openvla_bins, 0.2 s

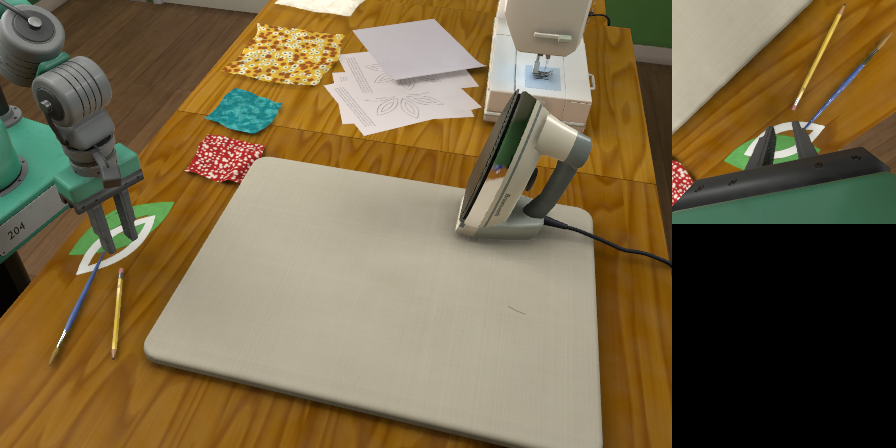R -342 22 1002, 0 74 67, -66 50 -55, 29. Camera 730, 0 -74 -67

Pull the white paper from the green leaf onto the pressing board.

128 130 130 128 128 128 68
